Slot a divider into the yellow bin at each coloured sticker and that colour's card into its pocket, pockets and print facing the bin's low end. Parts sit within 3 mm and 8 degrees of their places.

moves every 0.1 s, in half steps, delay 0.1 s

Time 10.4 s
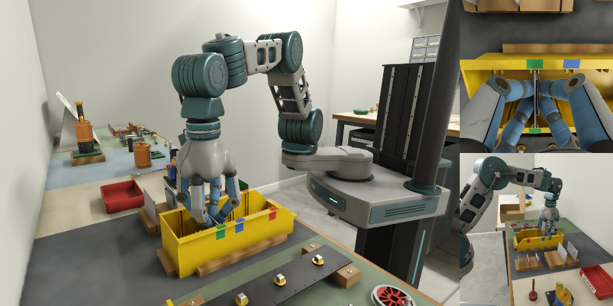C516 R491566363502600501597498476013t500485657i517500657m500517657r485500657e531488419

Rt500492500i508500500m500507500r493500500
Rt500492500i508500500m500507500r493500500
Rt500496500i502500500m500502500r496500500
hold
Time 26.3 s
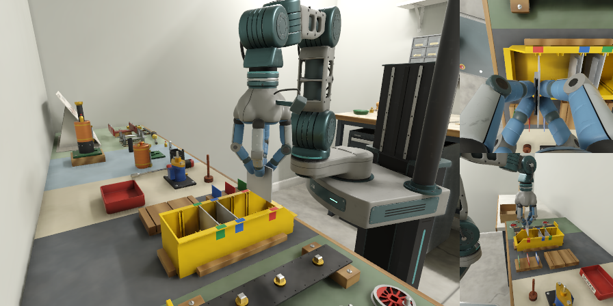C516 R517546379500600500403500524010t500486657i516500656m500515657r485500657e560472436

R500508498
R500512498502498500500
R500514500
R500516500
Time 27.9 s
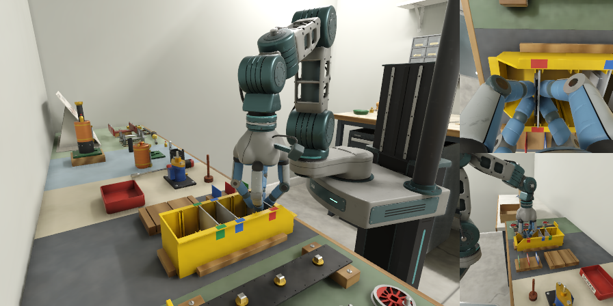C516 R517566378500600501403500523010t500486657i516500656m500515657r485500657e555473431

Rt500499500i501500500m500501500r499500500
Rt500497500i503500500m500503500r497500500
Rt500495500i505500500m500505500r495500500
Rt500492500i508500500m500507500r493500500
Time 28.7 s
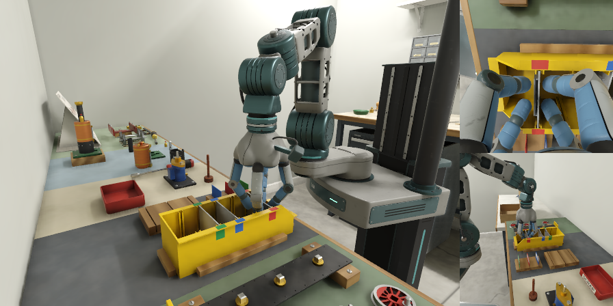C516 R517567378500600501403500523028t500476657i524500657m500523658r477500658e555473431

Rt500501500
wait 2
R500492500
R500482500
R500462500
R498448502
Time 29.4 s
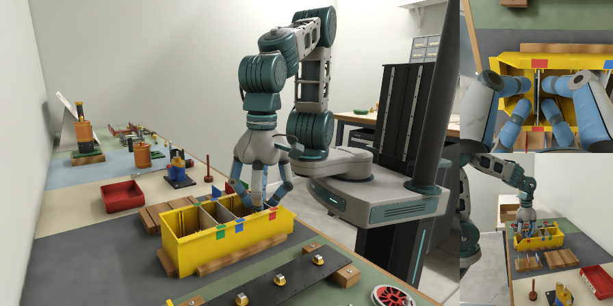C516 R517565378500600501403500523027t500477657i523500658m500523658r477500658e556473432

R495450512
R490466523
R481482543
R472494562
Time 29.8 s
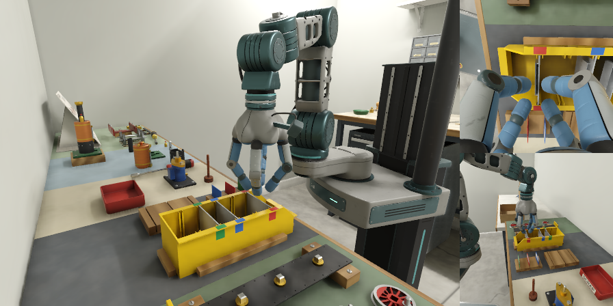C516 R516555381500600501403500523027t500477657i523500658m500523658r477500658e558472436

R465500582500502500500
R460502594
R460502594
R462508588498500500500
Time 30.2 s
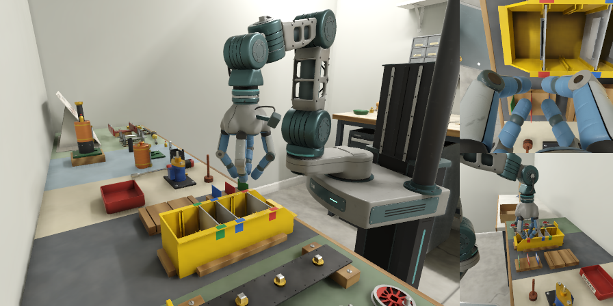C516 R509555397500600501403500524027t500477657i523500658m500523658r477500658e559472445

R469524572
R476536557
R486534533
R493522516
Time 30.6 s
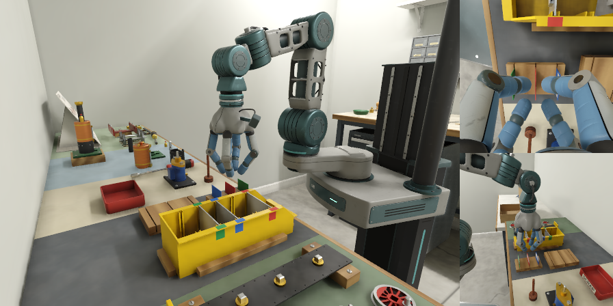C516 R502559413501600499403501524027t500477657i523500658m500523658r477500658e559472451

R498512504
R500504500
hold
hold
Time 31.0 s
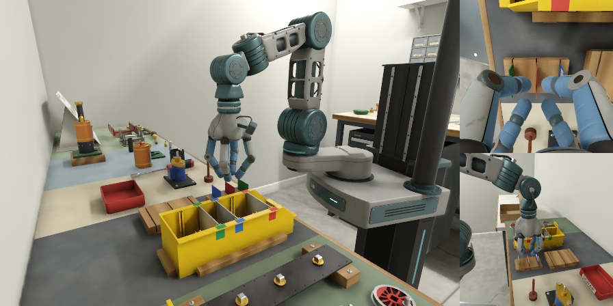C516 R501562415500600500403500524027t500477657i523500658m500523658r477500658e558472451

R500504500
R500512500
R500520500500502500500
R500526498
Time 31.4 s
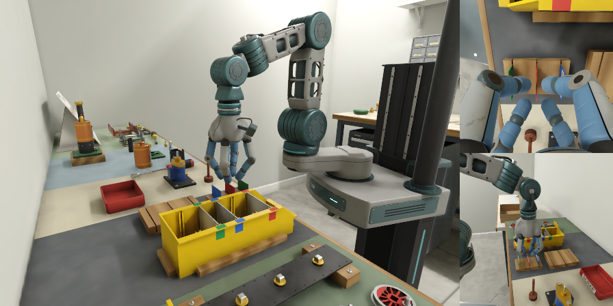C516 R501564415500600500403500524027t500477657i523500658m500523658r477500658e558472451

R500528498
R500526500t500505500i495500500m500494500r506500500
R500520502
R500512502t500505500i495500500m500494500r506500500
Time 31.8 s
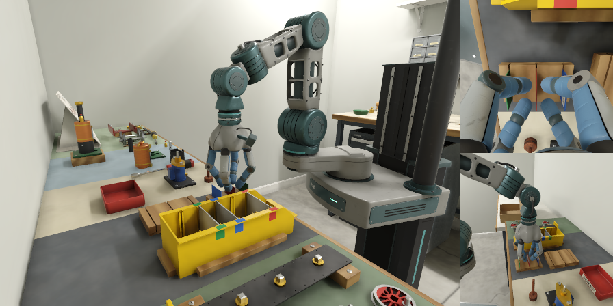C516 R501570414500600500403500525023t500480657i521500658m500521658r479500658e555472449

Rt500505500i495500500m500494500r506500500
Rt500505500i495500500m500494500r506500500
R500500500t500505500i495500500m500494500r506500500
Rt500505500i495500500m500494500r506500500
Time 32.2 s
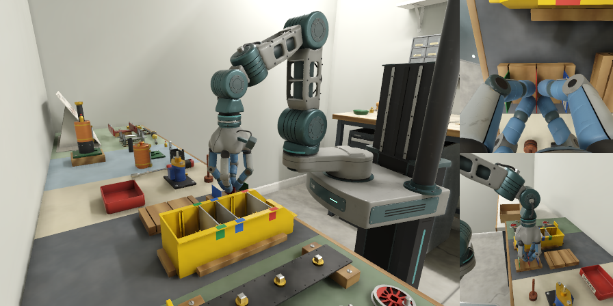C516 R501571415500600500403500525009t500486657i515500658m500514658r486500658e555472449

Rt500505500i495500500m500499499r502500499
R500496500t500502498i497500498m500495497r505500497
R500490500t500505497i491500495m500489494r511500494
R500470500t500508494i486500491m500484491r517500491
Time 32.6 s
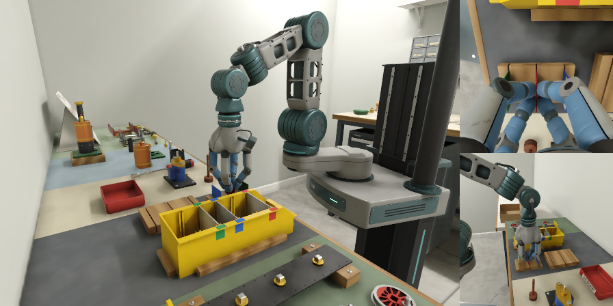C516 R501570414500600500403500525006t500488658i513500658m500513658r488500658e555472449

R500444500t500510495i485500492m500483491r517500491
R500428496t500509495r516500491
R503424492i487500493m500485492
R509438479e510502507
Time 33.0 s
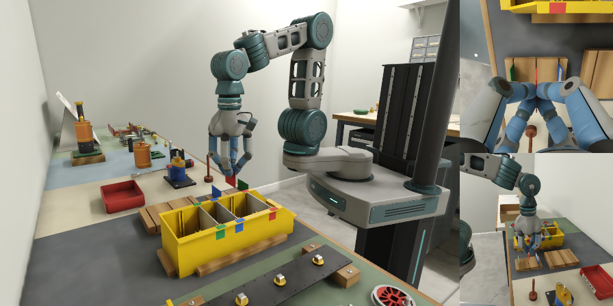C516 R501558414500600500403500525003t500489657i511500657m500511657r489500658e559472451

R519464459
R528486436
R536496414
R540500404
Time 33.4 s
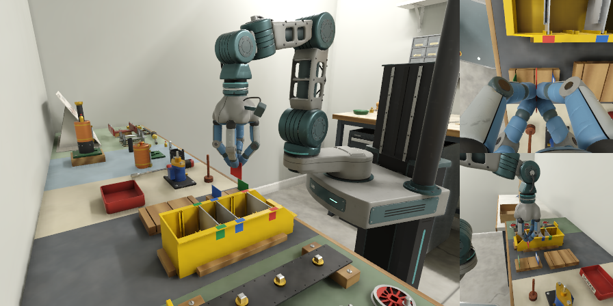C516 R506551404500600500403500525003t500489657i511500657m500511657r489500658e560472450

R542500402
R540500410
R533500426
R521500449
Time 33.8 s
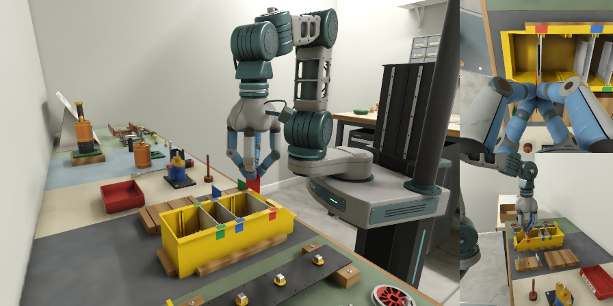C516 R515551384500600500403500525003t500489657i511500657m500511657r489500658e559472440

R512500473
R505500488
hold
hold
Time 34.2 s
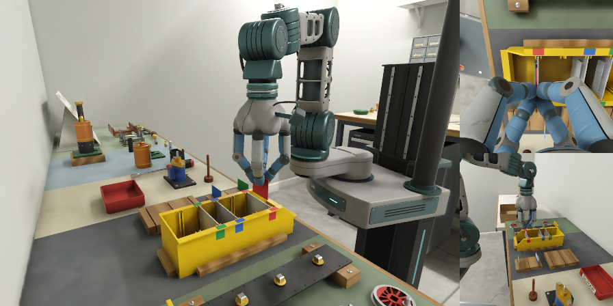C516 R517551378500600500403500525003t500489657i511500657m500511657r489500658e559472436

hold
hold
R500502502500500502500
R502506504
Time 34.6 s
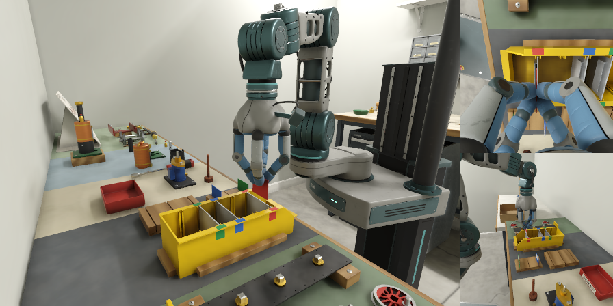C516 R517551379500600500403500525003t500489656i511500657m500511657r489500658e559472436

R502510502
R500512500
R500514500
R500516500
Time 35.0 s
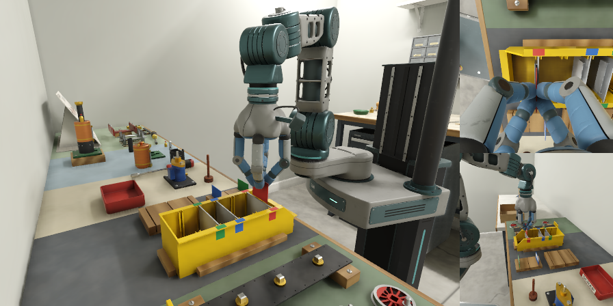C516 R517554379499600500403499525003t500489656i511500657m500511657r489500658e559472436

R498516500
R498516500
R500518500
R500518500
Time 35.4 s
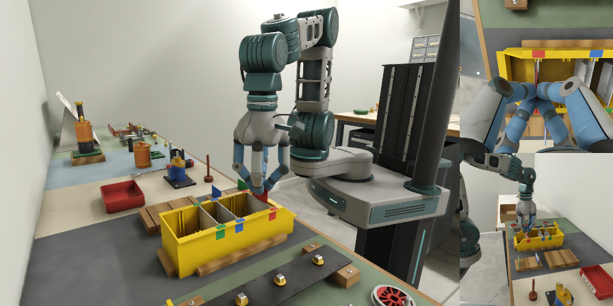C516 R517557379499600500403499525003t500489656i511500657m500511657r489500658e558472435

R500516500
R500512500t500506497i490500494m499489494r512500493
R500508500t500502499i497500498m500496498r504500498
Rt500499500i501500500m500501500r499500500
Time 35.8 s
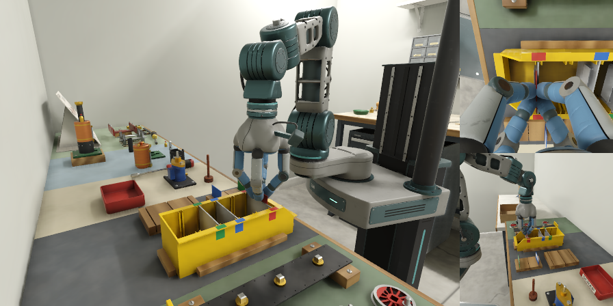C516 R517560379499600500403499525003t500489657i511500657m500511657r489500658e557472434

Rt500497500i503500500m500503500r497500500
Rt500495500i505500500m500505500r495500500
Rt500488500i511500500m500512499r487500499
Rt500489500i511500500m500512499r487500499
Rt500494501i507500501m500507500r493500500
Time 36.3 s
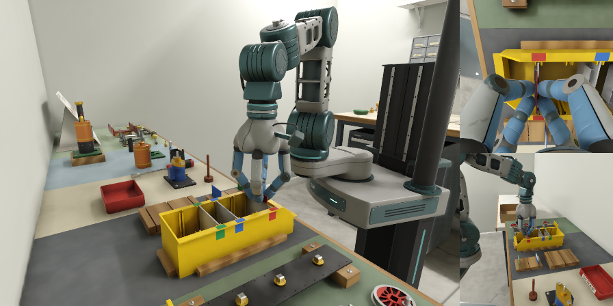C516 R517561379499600500403499525015t500483657i517500657m500517657r484500658e557472434

Ri502500500
Rr501500500
Rm500499500
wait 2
R500492500
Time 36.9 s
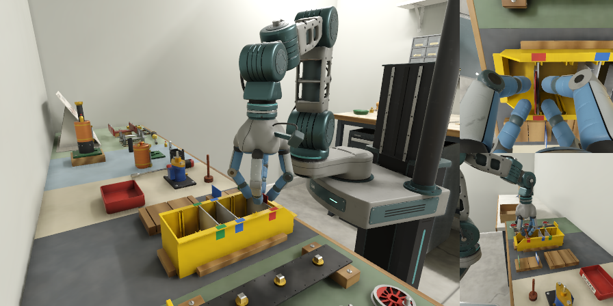C516 R517561379499600500403499525028t500477658i523500657m500523657r477500657e557472434

R500480500
R500460502
R500446502
R499452512
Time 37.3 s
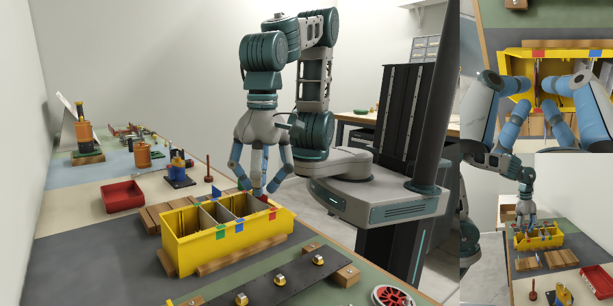C516 R517555379499600500403499525028t500477658i523500657m500523657r477500657e558472435

R496468526
R491484550
R487494571
R486498589
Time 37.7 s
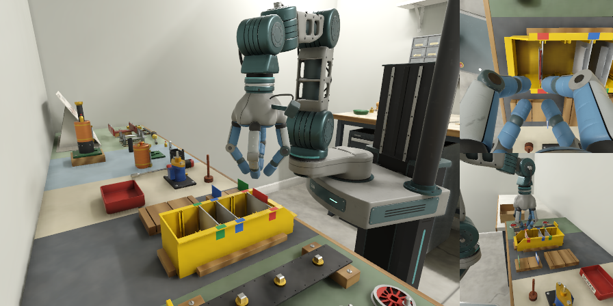C516 R515549386499600500403499525028t500477658i523500657m500523657r477500657e561472441

R486500599
R484502601502498498500
R484506599e519504553
R487520583e513502543
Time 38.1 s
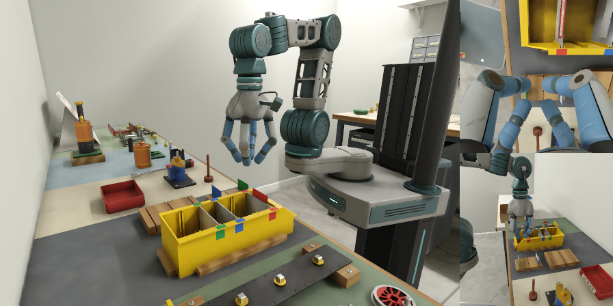C516 R512549407500600500403500524028t500477658i523500657m500523657r477500657e566473453

R490536565
R493552540
R497558520
R499544508
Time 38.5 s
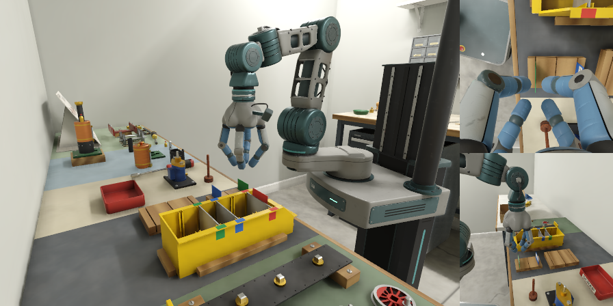C516 R510557419500600500403500524027t500477658i523500657m500523657r477500657e567473459

R500524502
R500510500
hold
hold
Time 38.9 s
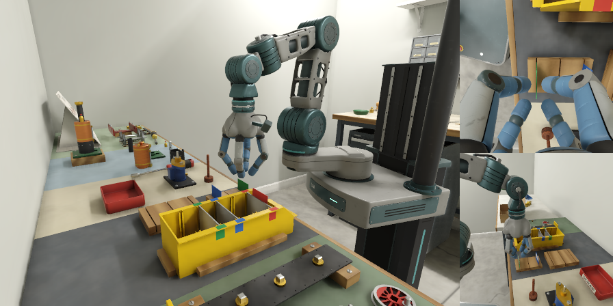C516 R510562420500600500403500524027t500477658i523500657m500523657r477500657e566473458

hold
R500504500
R500510500
R500520500
R500526500500502500500
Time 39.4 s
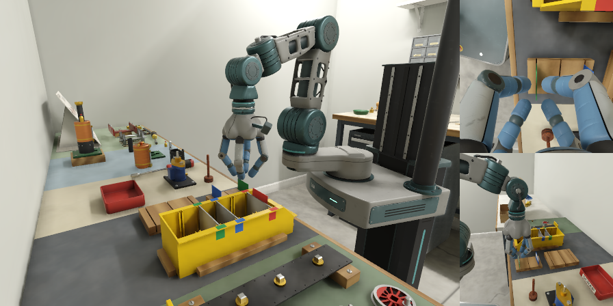C516 R510564420500600500403500524027t500477658i523500657m500523657r477500657e566473458

R500528500
R500526500t500506500i496500500m500495500r505500500
R500520500
R500512500t500506499i496500500
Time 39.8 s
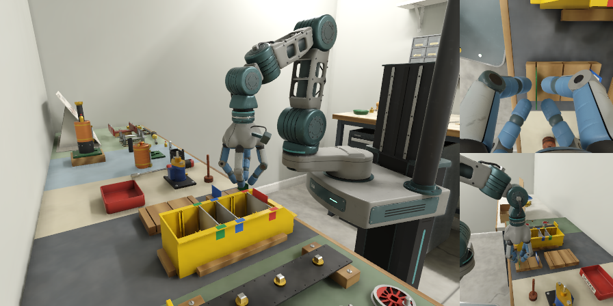C516 R510570420500600500403500525023t500480658i522500657m500521657r479500657e564473456

R500506500t500506499i496500500m500495500r505500500
Rt500505500i496500500m500495500r505500500
Rt500504500i496500500r505500500
Rt500504500i496500500m500495500r505500500
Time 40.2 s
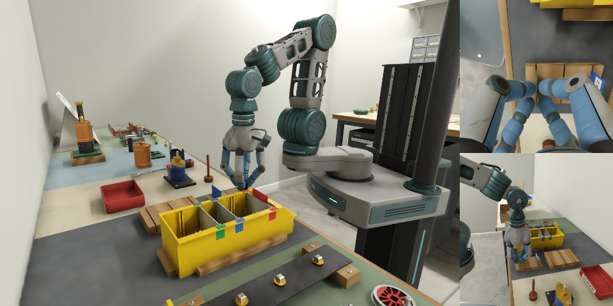C516 R510571420500600500403500525010t500487657i517500657m500516657r484500657e563472456

Rt500505500i496500500m500495500r505500500
R500496500t500500501i496500500m500499500r505500500
R500488500t500499500i498500500m500501500r506500500
R500470500t500504498i497500499m500495498r504500498
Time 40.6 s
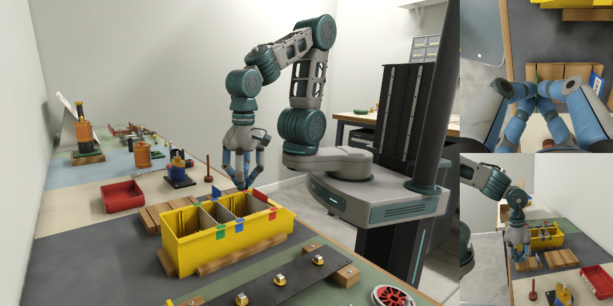C516 R510570420500600500403500525007t500488659i514500658m500514658r488500658e563473456

R500446500t500509496i492500496m500489495r509500495
R500430498t500512494i486500492m500483491r514500491
R498426494t500512494i485500491m500483491r516500490
R493440482t500511494m500485492
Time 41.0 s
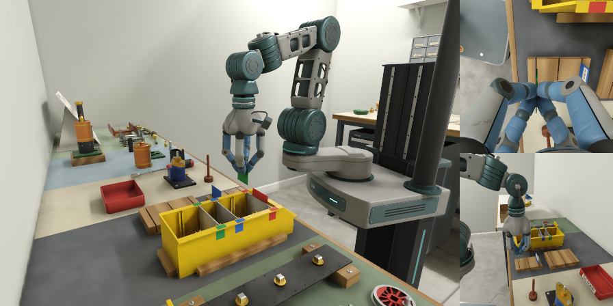C516 R510558420500600500403500525003t500490658i512500657m500511657r489500658e567473459

R486462463r515500491
R478482438i487500493
R471494418
R468500404
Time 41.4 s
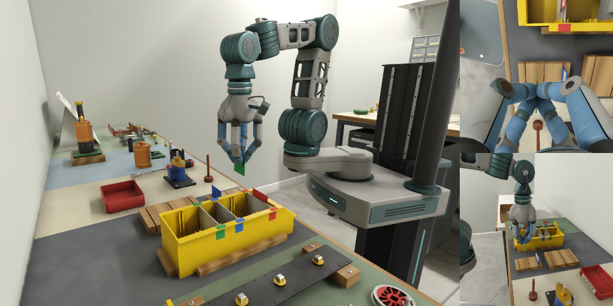C516 R507551410500600500403500525002t500490657i512500657m500511657r489500657e564473454

R466502398
R464502398
R464500398
R466500400
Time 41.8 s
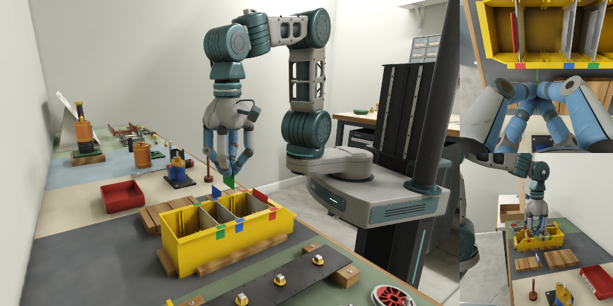C516 R499551388501600501403500525002t500490657i512500657m500511657r489500657e553473438

R466500400
R470500410
R475500428
R483500451
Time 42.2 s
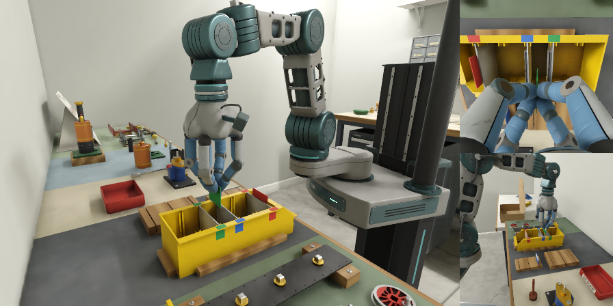C516 R493551368501600501403500525002t500490657i512500657m500511657r489500657e543477421

R492500473
R497500490
hold
hold
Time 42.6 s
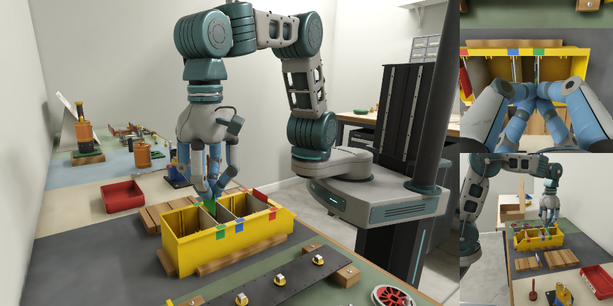C516 R491551363500600501403500525002t500490657i512500657m500511657r489500657e540479415

hold
R502502500498496500500
R504506500498494498500
R502510502
R500512502500498498500
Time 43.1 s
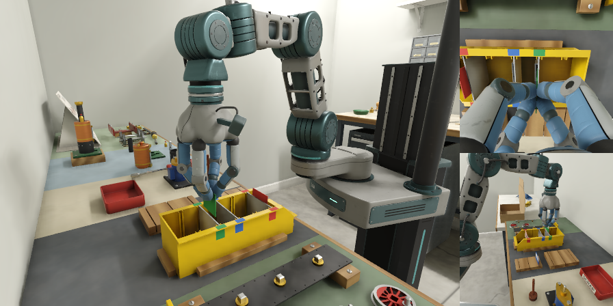C516 R492552363501600500403501522002t500490657i512500657m500511657r489500657e540479416

R498514500
R498516498
R498516498
R500516500
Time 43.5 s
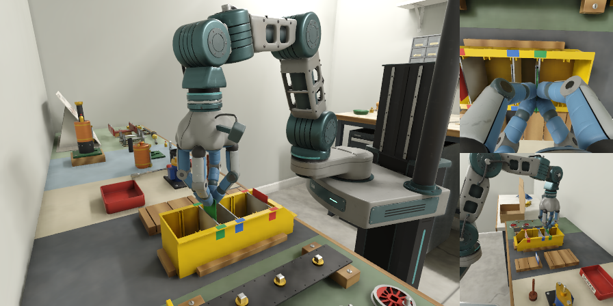C516 R491555363501600500402501522002t500490657i512500657m500511657r489500657e539480415

R500518500m499486493
R500518500m499486493
R500516500m499486493
R500512500t500508496i490500495m499489495r511500494
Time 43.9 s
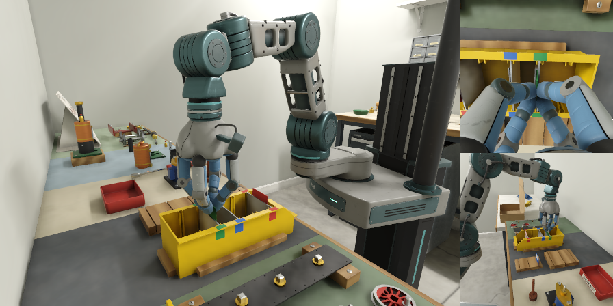C516 R491559363502600500402502521002t500490657i512500657m500511657r489500658e539480415

R500508500t500503498i497500498m500496498r504500498
Rt500499500i501500500m500501500r499500500
Rt500497500i503500500m500503500r497500500
Rt500495500i505500500m500505500r495500500
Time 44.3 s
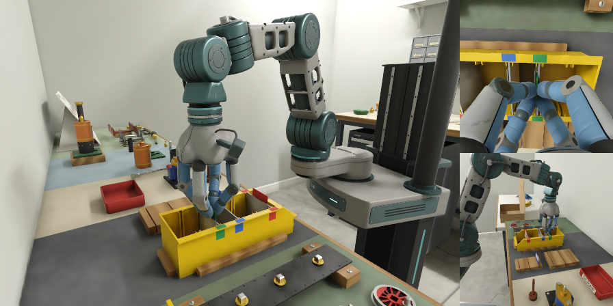C516 R491560363501600500402501521005t500488658i513500657m500512658r488500658e539480414

Rt500487499i513500500m500512499r488500499
Ri512500500m500511499
Rt500493500i505500501m500507500r493500500
Rm500502500r498500500
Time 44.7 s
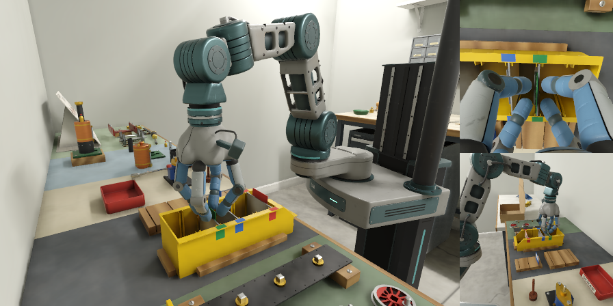C516 R491561363501600500402501521027t500477657i524500657m500523657r477500657e539480414

Ri498500500
Rt500501500
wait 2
R500490502
R500478502
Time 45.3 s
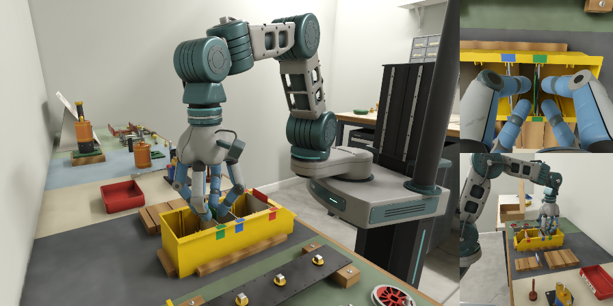C516 R491560363501600500402501521028t500477657i523500657m500523657r477500657e539480414

R500458502
R500444502
R501452514
R502470532
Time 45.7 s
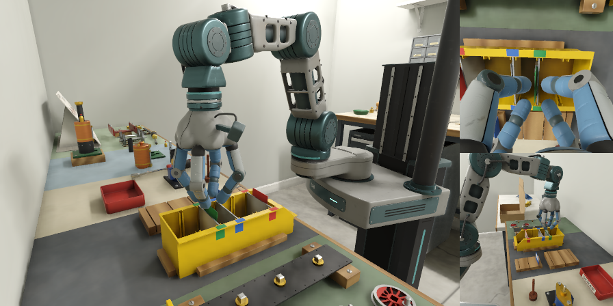C516 R491552363501600500402501521028t500477657i523500657m500523657r477500657e540479415

R500486560500502500500
R501496582e516482565
R502500598
R501500608500502500500
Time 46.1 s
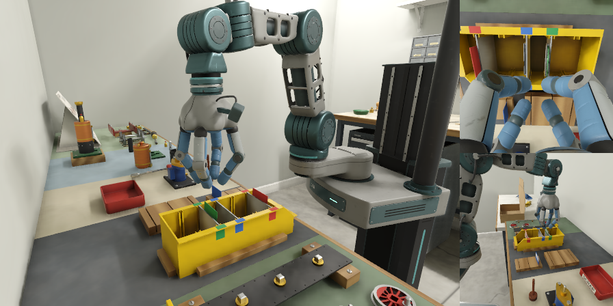C516 R491548375501600499402501522028t500477657i523500657m500523657r477500657e543476425

R503500610
R503502606502502500500
R502516592
R501534572
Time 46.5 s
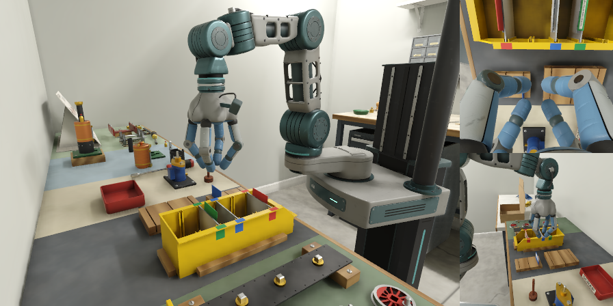C516 R492549398500600499403501523028t500477657i523500657m500523657r477500657e549473440

R501552548502500500500
R500560526
R499548508
R500528502
